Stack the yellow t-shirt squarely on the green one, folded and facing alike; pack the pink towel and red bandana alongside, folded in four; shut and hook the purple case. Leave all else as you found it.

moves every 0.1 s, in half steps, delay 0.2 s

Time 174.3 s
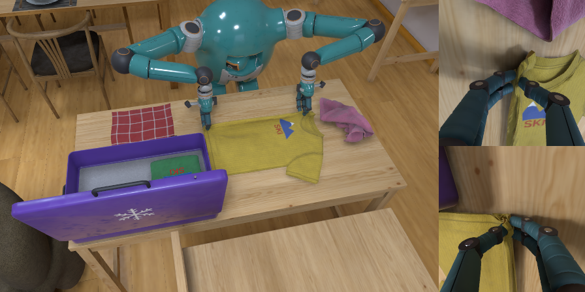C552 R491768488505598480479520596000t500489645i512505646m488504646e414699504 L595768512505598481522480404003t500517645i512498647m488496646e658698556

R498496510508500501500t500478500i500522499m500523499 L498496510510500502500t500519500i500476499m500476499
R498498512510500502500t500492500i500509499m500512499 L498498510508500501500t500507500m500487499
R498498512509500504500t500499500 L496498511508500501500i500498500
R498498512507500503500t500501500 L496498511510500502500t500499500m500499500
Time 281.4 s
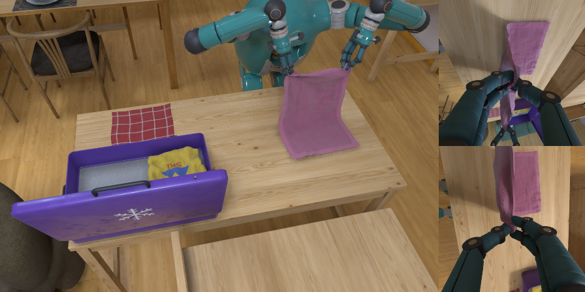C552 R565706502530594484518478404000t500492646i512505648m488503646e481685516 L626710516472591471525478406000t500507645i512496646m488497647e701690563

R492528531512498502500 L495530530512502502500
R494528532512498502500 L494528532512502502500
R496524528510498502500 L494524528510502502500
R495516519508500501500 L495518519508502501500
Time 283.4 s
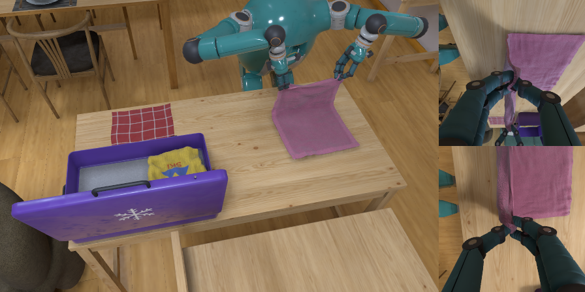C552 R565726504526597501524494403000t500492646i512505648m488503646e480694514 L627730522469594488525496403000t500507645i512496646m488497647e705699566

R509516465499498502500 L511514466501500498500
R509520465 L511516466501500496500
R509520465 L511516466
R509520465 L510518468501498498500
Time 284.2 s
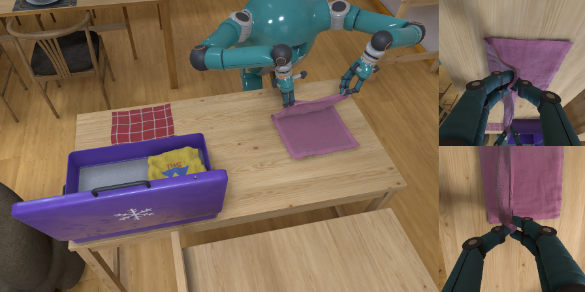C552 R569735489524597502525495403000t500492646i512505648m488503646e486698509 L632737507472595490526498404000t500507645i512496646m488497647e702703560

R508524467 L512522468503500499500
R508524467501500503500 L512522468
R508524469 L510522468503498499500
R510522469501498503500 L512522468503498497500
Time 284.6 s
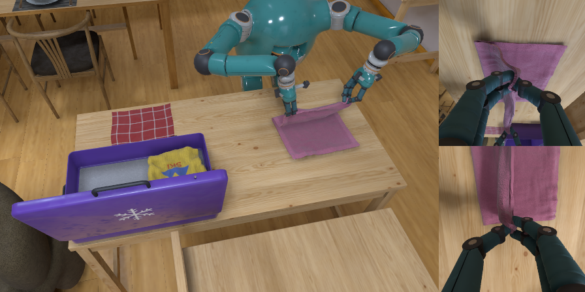C552 R571740482523597503526496403000t500492646i512505648m488503646e490701507 L634742500473596492526499404000t500507645i512496646m488497647e699705557

R508524469 L512522468
R508524469 L512522468501500498500
R508524467501500503500 L510524469503500499500
R508524469 L510524469503500497500
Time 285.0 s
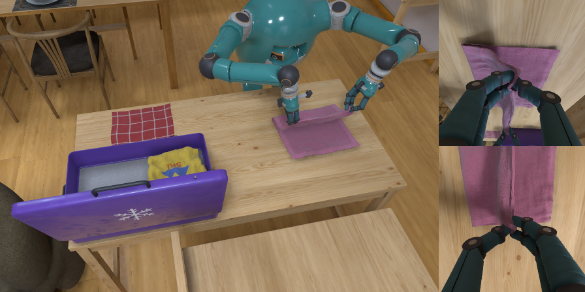C552 R573745475522598504527498404000t500492646i512505648m488503646e495704505 L636746493474596493527500404000t500507645i512496646m488497647e697707554

R508526469501500503500 L511524470
R508526469 L511522470503498497500
R508526469501498503500 L511524470
R508526469 L511524470503500497500
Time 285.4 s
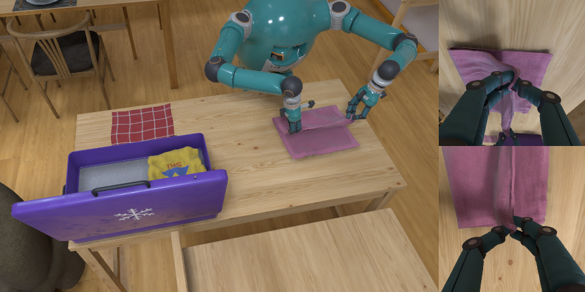C552 R575750468520598505527500404000t500492646i512505648m488503646e500707503 L638752486475597495527502404000t500507645i512496646m488497647e694710550

R510526469504500501500 L511526470503500497500
R507526471503500503500 L510524469
R507526471 L510524469503498499500
R507526471501498503500 L511526470505498498500
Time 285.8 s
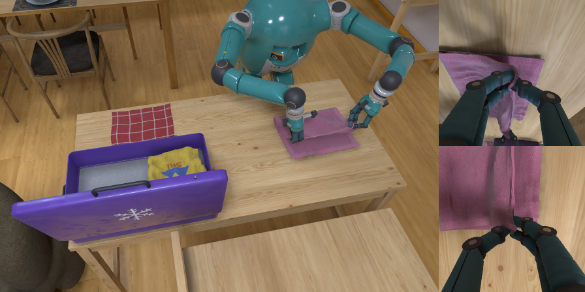C552 R578756462519598508528502404000t500492646i512505648m488503646e506709501 L640757480476597498527505404000t500507645i512496646m488497647e690712546

R507526471 L511526470
R508526469501500503500 L511526472503500497500
R509526471501500503500 L510526474503500497500
R507522477501498503500 L509522478
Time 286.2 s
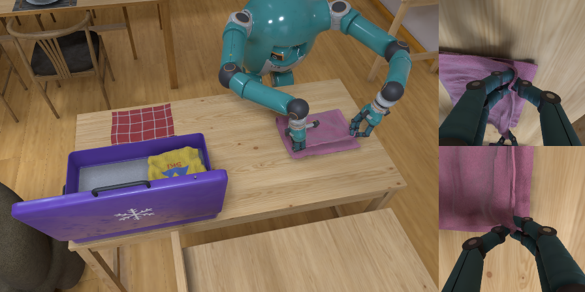C552 R579762455517598509529504404000t500492646i512505648m488503646e513712500 L642763474477597501528507404000t500507645i512496646m488497647e684714542

R502516484 L506516483501498498500
R501508492
L503502497501500498500
hold
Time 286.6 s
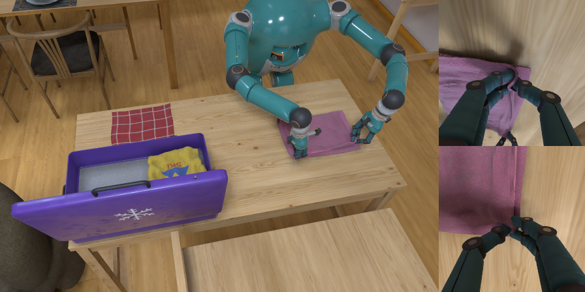C552 R581766451516598510530505405000t500492646i512505648m488503646e520713499 L644767470478597502528508404000t500507645i512496646m488497647e680715539

hold
R497498497t500531479i500472484m500477486 Lt500470480i500523486m500525485
R497496497t500519488i500485491m500489493 Lt500482489i500511493m500512492
R496494499502502501500t500493498i500510498m500513499 L503498499t500509498i500487499m500487499
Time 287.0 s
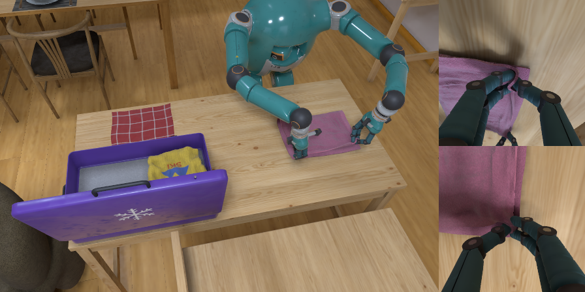C552 R581766451516598510530505405000t500492646i512505648m488503646e521713499 L644767469478598502528509404000t500507645i512496646m488497647e679715539

R496494499t500474500i500522499m500530500 L503496497t500528500i500472500m500474500
R497494497t500470501i500531500m500531501 L503494497t500532501i500469500m500467500
R499494497t500476501i500527500m500525501 L501494498i500477501
R498494499t500490500i500514500m500511500 L501494498t500510500i500490500m500487500
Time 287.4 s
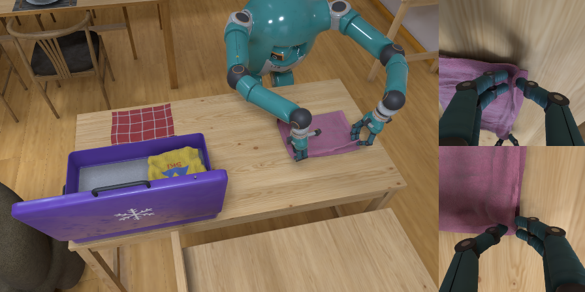C552 R580765451515598511529506404023t500478645i512517646m488520646e521713499 L644767469479598503528509404024t500522645i512480646m488482646e679715538

Rt500498500i500504500 L501494498t500502500m500496500
R500496500
L500498500
R500498500
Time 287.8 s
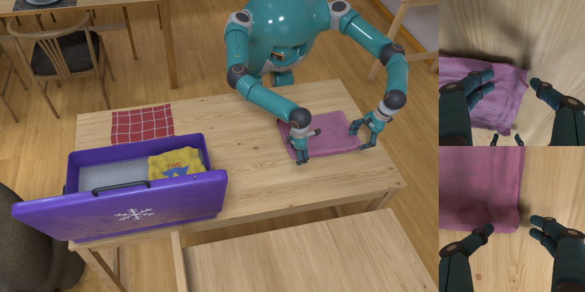C552 R580765450516598511529506404056t500462646i512536647m488536647e521713499 L645765469479598502528509404056t500538645i512464646m488464646e678715538

Rm500499500
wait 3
R499488502499502504500 L502486501499496497500
R499474504495506507500 L501472503498494493500
R500462504492510510500 L500460506497490490500
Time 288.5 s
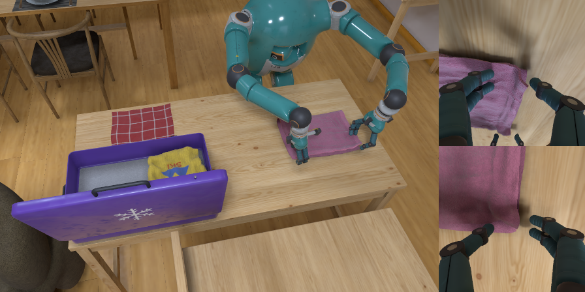C552 R580764450515598511529506404056t500463646i512536647m488536647e521712499 L645765469479598502528508404056t500537645i512464646m488464646e679714538

R502458505494514511500 L496458509500486489500
R508466507496522509500 L494464511502478490500
R511478506497528507500 L491476512503472493500
R514482508498532506500 L487480517502470494500
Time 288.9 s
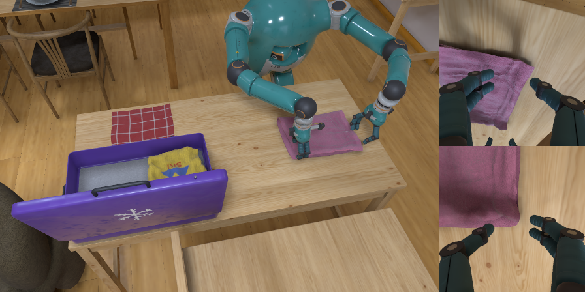C552 R580756451509599505520503402055t500463646i512536647m488536647e521708499 L644757470486599500537505407056t500537645i512464646m488464646e680710539

R520480510500532504500 L483480521502472494500
R523482513500532504500 L479480526502470494500
R525482512498532506500 L476480529502470494500
R527482513498532506500 L473482532502470494500
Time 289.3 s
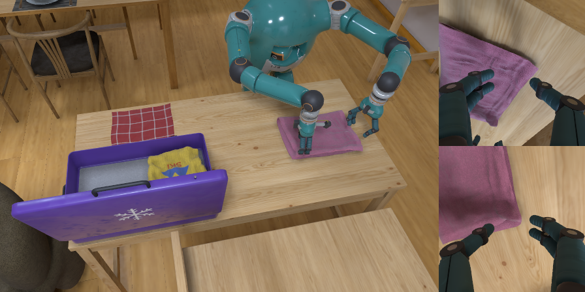C552 R583752453506600503496503400055t500463646i512536647m488536647e523705500 L641752474491600498557504418056t500537645i512464646m488464646e681707540

R528484515498532506500 L473482532505470493500
R528486515498532506500 L473486532505470493500
R529490513500532504500 L471488532502470494500
R525494512500532504500 L473492532501470496500
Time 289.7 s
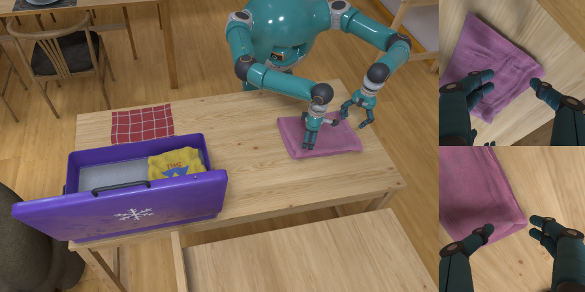C552 R589748456503600500472501404055t500463646i512536647m488536647e528702500 L636748481496600499574502433056t500537645i512464646m488464646e681704540

R524496511499532504500e522486504 L472496528503470497500
R522500510499532502500 L473500526503470499500
R522500509500534500500 L472500523502472501500
R522502509500534500500 L470502523502470501500
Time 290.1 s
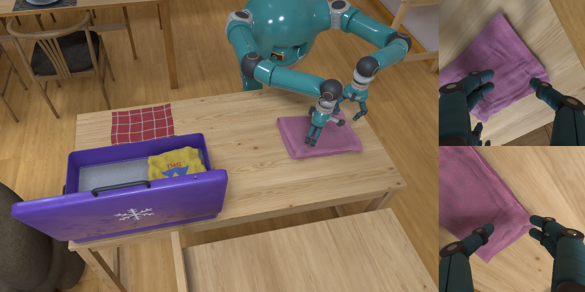C552 R594747459500600500450500413055t500463646i512536647m488536647e533700501 L630747487500600500587500451056t500537645i512464646m488464646e681703540

R521500508500532500500 L468502522500470500500
R521504508500532500500 L466504521500472500500
R521504508500532500500 L464504521500472500500
R521506506499532502500 L462504520501470503500
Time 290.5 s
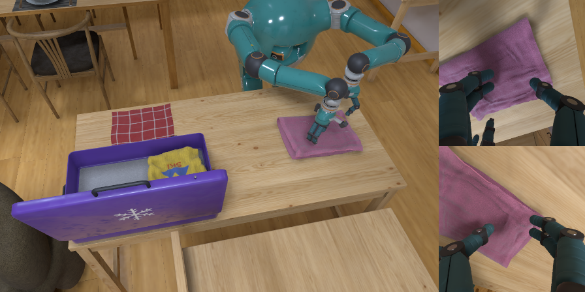C552 R599747461500600500430500428055t500463646i512536647m488536647e537700501 L624747492500600499596500471056t500537645i512464646m488464646e679702539

R523506507497532501500 L461506519501470503500
R523506507498532499500 L458508520500470500500
R523508507500532500500 L456508520500472500500e480492490
R523510507500534500500 L456508520500472500500e480492490
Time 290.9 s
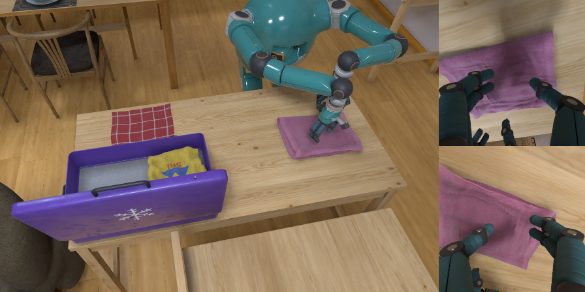C552 R604749462499600500415499447055t500463646i512536647m488536647e542700502 L615749496500600500600500492056t500537645i512464646m488464646e677703538

R523512507500532500500 L456510520502472501500e475502486
R518510505500526500500 L464512516502476501500
R514504503498518499500 L474506512500482500500
R508500501498510499500 L487502506
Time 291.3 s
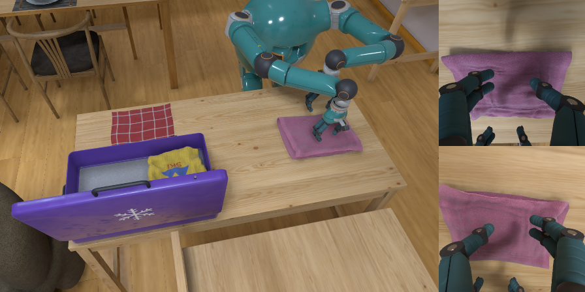C552 R609751464499600501405500469055t500463646i512536647m488536647e546701503 L606751501500600500599500513056t500537645i512464646m488464646e672702535

hold
hold
hold
R503508499t500498500i500503500m500503500 L501506498t500502500i500497500m500498500
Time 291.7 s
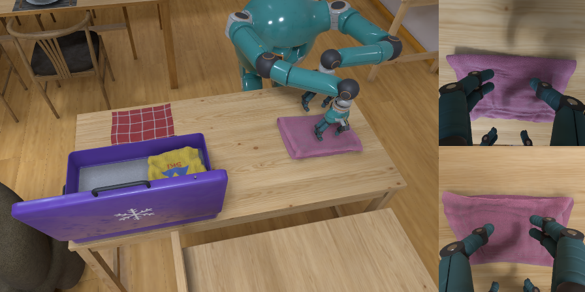C552 R610751464500600500403500475055t500463646i512536647m488536647e548702504 L603751501500600500598500519056t500537645i512464646m488464646e669703534

R505514498 L503516497
R508524495500502500500i500502500 L504526495500498500500
R513528494 L504532495
R513534494500504500500 L504536495499498502500
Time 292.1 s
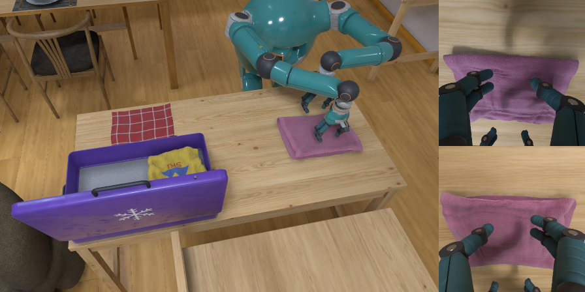C552 R611753463500600500403500475059t500462646i512538647m488538647e548703504 L604754501500600500598500519059t500539645i512462646m488463646e670704534

R508534495 L503536497
R503536497 L503536499
R501534498 L500534500499500502500
R500528500 L500528500
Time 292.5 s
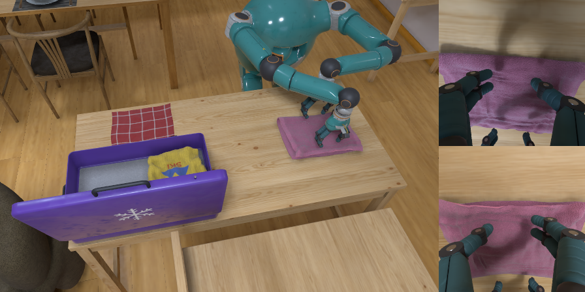C552 R613760462500600500403500477060t500461646i512538647m488538647e552706505 L605761500499600500598501520060t500539645i512462646m488462646e671708534

R499520502 L500520500
R500510500 L500510500
R500502500
L500500500
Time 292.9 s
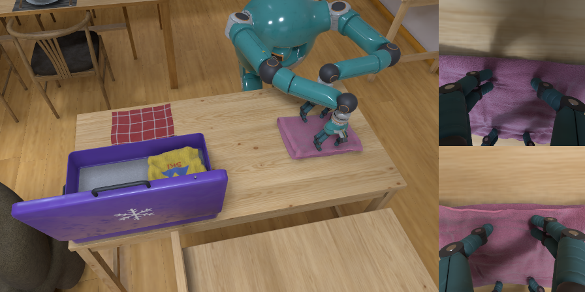C552 R613766462500600500403500477060t500461646i512538647m488538647e552709505 L605767500499600499598501520060t500539645i512462646m488462646e671711534

hold
R500500500
R500502500 L500502500
R500506500 L500506500
R500508500 L500508500
R500508500 L500506500
R500506500 L500506500
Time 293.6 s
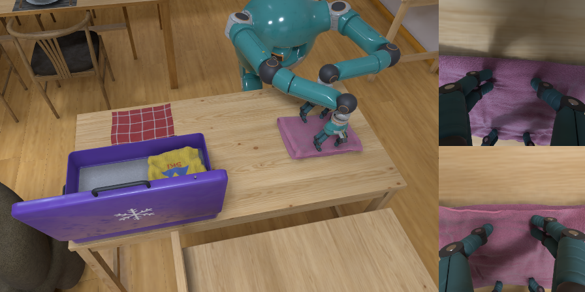C552 R613766462500600500403500477060t500461646i512538647m488538647e551710505 L605767500499600499598501520060t500539645i512462646m488462646e671712534

R500508500 L500506500
R500508500t500499500 L500506500
R500508500 L498506499
L498508499
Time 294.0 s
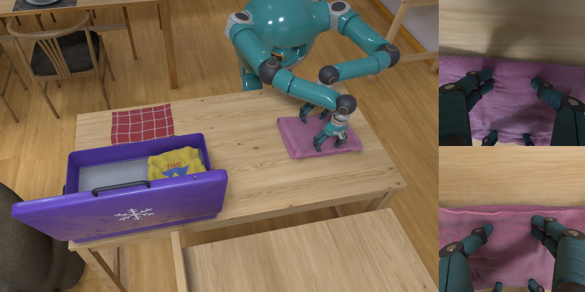C552 R613768462500600500403500477060t500461646i512538647m488538647e552711505 L605769500499600499598501520060t500539645i512462646m488462646e672712534

Ri500501500 L501508498
hold
R500508500 L501506498t500500501
Lm500499501
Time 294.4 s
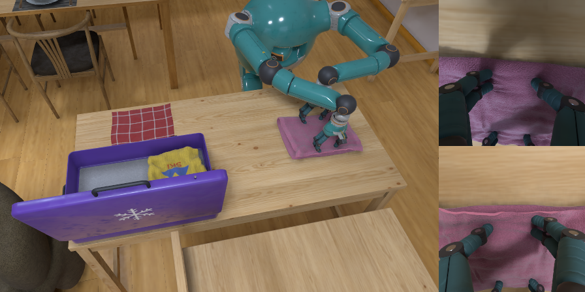C552 R613768462500600500403500477060t500461646i512538646m488538646e552711505 L604769500499600499598501520060t500539645i512462646m488462646e671713534

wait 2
R500508500t500505500i500495500m500495500 Lt500495500i500505501m500505500
hold
Li500505500m500505500
Rt500505500i500495500m500495500 Lt500495500i500505500m500505500
R500510500t500505500i500495500m500495500 Lt500495500i500505500m500505500
Rt500505500m500495500 Lt500495500i500505500m500505500
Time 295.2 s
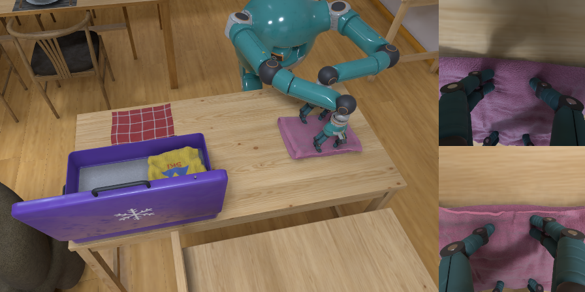C552 R613768462500600500403500477054t500464646i512535646m488535646e552711505 L604769500499600499598501520054t500536646i512465647m488466647e671713534

R500508500t500505500i500495500m500495500 Lt500494500i500505500m500506500
Rt500505500m500495500 Li500505500m500506500
Rt500505500i500495500m500495500 Lt500494500i500505500m500506500
Rt500506500i500495500m500495500 Lt500494500i500506500m500506500
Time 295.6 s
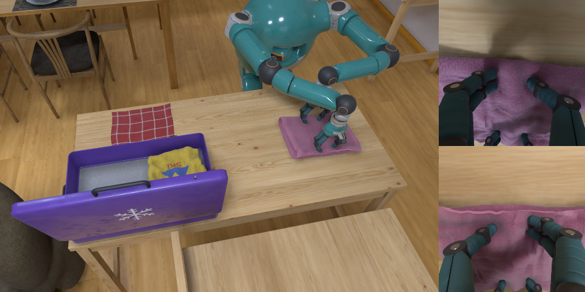C552 R613768462500600499403500477046t500468646i512532646m488532647e551711505 L604769500499600499598502520045t500532646i512469647m488470647e671713534

Rm500495500 Lt500494500i500506500m500506500
Rt500506500i500495500m500495500 Lt500494500i500506500m500506500
Rt500506500m500495500 Lt500494500i500506500m500506500
Rt500506500i500495500m500495500 Lt500494500i500506500m500506500
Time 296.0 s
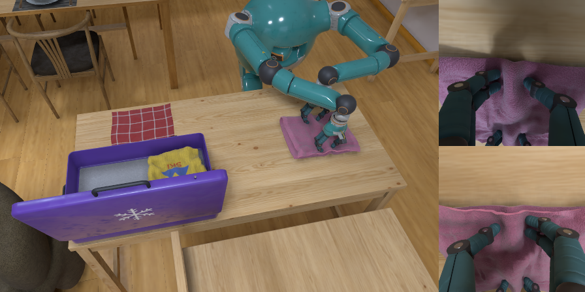C552 R613768462500600500403500477037t500473646i512528646m488528647e551711505 L604769500499600499598502520034t500526646i512475647m488476647e671713534

Rt500506500m500495500 Lt500494500i500506500m500506500
Rt500506500i500496500m500495500 Lt500494500i500506500m500506500
Rt500506500i500496500m500495500 Lt500493499i500506499m500507499
Rt500506499i500496500m500495500 Lt500493499i500506499m500507499
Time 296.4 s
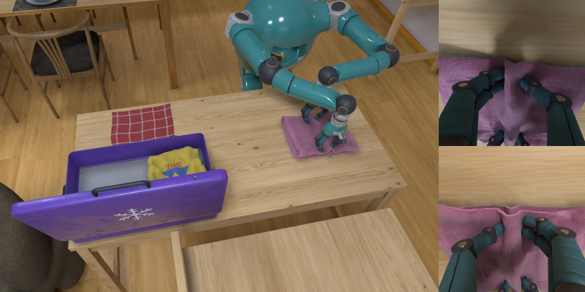C552 R613768462500600500403500477027t500479646i512524646m488523647e551711505 L604769500499600499598502520023t500521646i512480647m488481647e671713534

Rt500506500i500496501m500495500 L502506501t500493500i500506500m500506500
Rt500506500i500496501m500495500 L502506501t500494500m500506500
Rt500505500i500495500m500495500 Lt500494500i500505500m500506500
Rt500506500i500494500m500494500 L502508501502500501500t500499499i500506499m500507499
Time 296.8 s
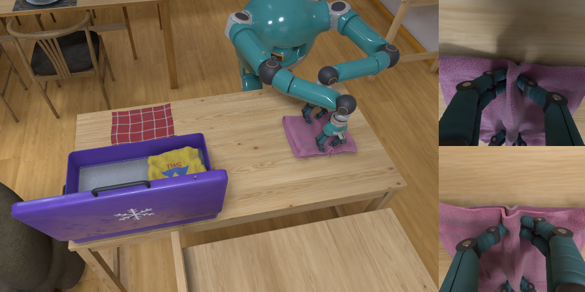C552 R613768462500600500403500477018t500485646i512521647m488520647e551711505 L604769500498600499598502520013t500516646i512485647m488486647e671713534

Rt500506500i500494500m500494500 Li500507499m500508499
Rt500501499i500494499m500493499 L503508499i500507499
R501508498i500493499m500493499 Li500507499m500502499
Ri500493499m500492499 Lt500490497i500506498m500507497
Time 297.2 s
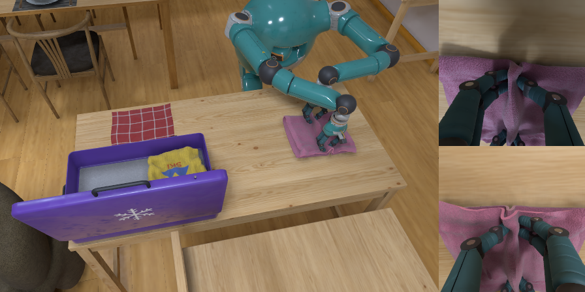C552 R613768462500600499403500477011t500489647i512518647m488517648e551711505 L604769500498600499598502520011t500516646i512487647m488490648e672713534

Lt500478490i500515493m500516492
Ri500494499m500493499 Lt500468482i500523487m500525487
Rt500501500i500494500m500498499 L502506501t500467480i500525486m500526486
Rt500502499i500498499m500497498 L502506501
